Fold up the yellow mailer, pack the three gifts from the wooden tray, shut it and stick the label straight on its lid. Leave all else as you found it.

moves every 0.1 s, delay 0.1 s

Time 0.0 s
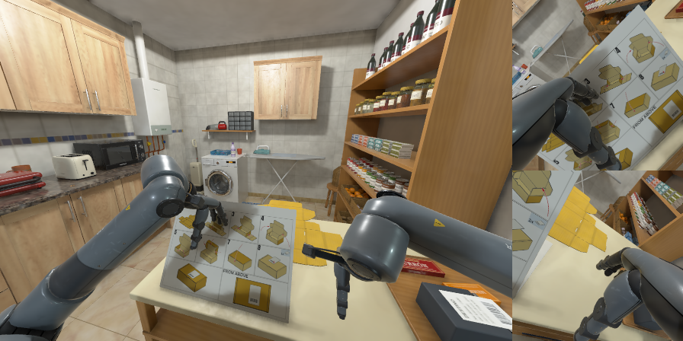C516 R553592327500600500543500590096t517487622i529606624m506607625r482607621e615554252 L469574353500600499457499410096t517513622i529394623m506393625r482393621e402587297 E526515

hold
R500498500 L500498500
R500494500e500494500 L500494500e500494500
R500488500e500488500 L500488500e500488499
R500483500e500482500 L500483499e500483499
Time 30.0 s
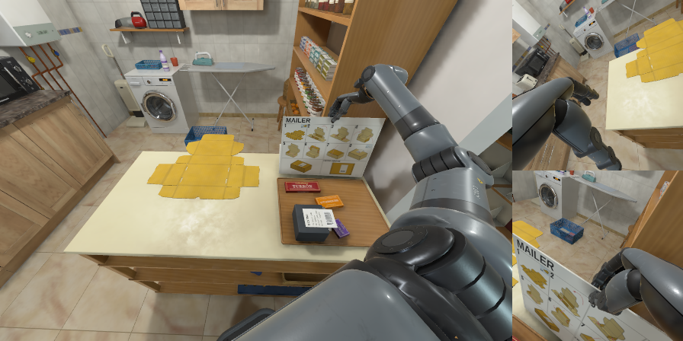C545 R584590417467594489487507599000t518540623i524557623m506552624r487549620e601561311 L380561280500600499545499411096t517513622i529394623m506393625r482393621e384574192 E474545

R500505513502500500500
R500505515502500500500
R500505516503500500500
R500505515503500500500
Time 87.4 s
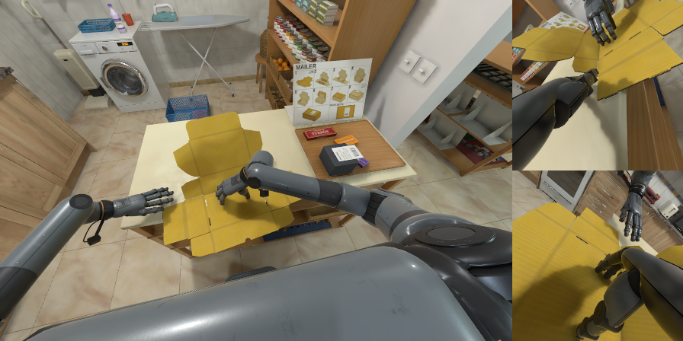C555 R481656325499600501401499483087t516494623i528597624m506597624r483598621e584600293 L398660311511599510423515438027t558397574i533360600m506347601r478356597e387586213 E488555

R498510505499505499500t501507502 L495501517499504500500i501496495
R498510505499505499500t501508502 L495501516500504500500
R498510505499505498500t501510502 L495501515500504500500
R498510505500505498500m500503501 L496501516500504500500
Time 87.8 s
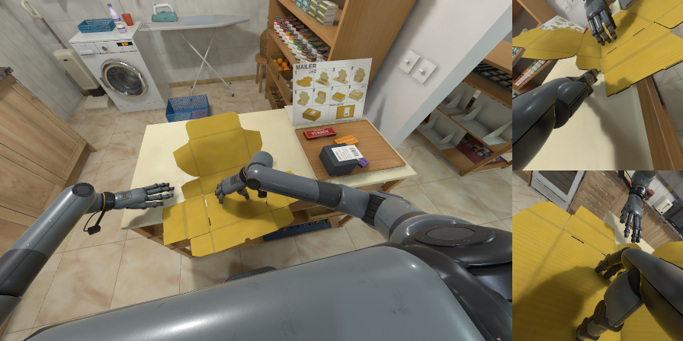C555 R479656325498600501401498488088t516492623i528597624m506596624r483598621e583601292 L397660317511599509419515443027t558397574i533361601m506347601r478356597e388588221 E488555

R498510505500505499500t501511502 L496501517500504500500
R498510505499505499500 L496501516499503500500
R498510505499505499500t500512502 L496501515499503500500
Rt500513502 L497501510
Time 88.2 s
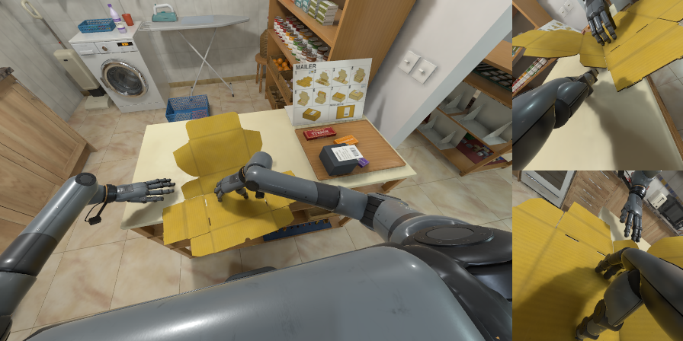C555 R478656327498600501400499494088t517493623i528597624m506597624r483598621e582602291 L395660323512599508416515448027t558397574i533360600m506347601r478356597e388590229 E488555

R499510502 L498501504500501500500
Rt500514502
Rt500514502 L499501502
Rt500514502
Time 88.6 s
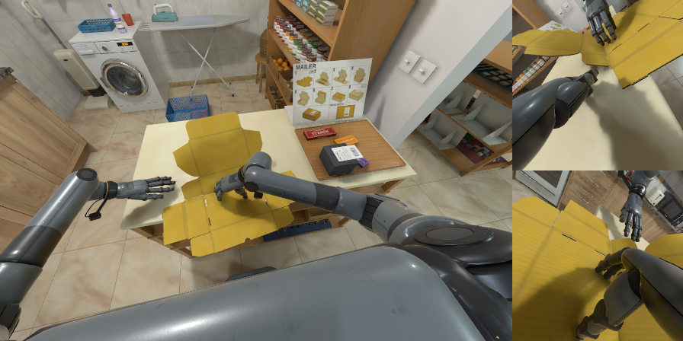C555 R478656327499600501400499497087t517494623i528597624m506597624r483598621e582602291 L395660325512599508415515450027t558397574i533360600m506347601r478356597e389590232 E488555

Rt500515502m500503502
L499502503
L498503504
Rt501513501 L498503504
Rt501513501m500503500
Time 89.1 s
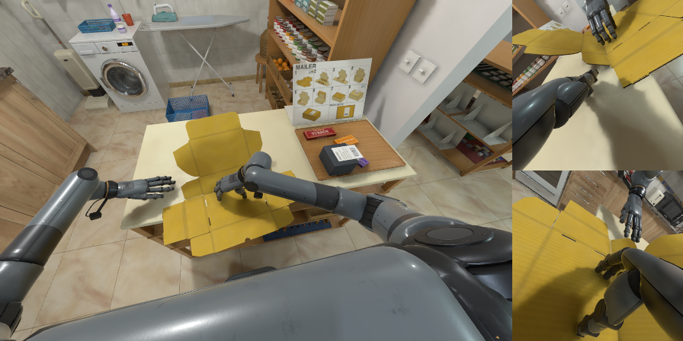C555 R478656327498600501400499497084t516496624i528597624m506597625r483598621e582602291 L394661326512599508415515450027t558397574i533360600m506347601r478356597e389590233 E488555

L498502502
Rm500503500
Rm500503500 L499502502
R501511500499498499500 L505506499500496499500
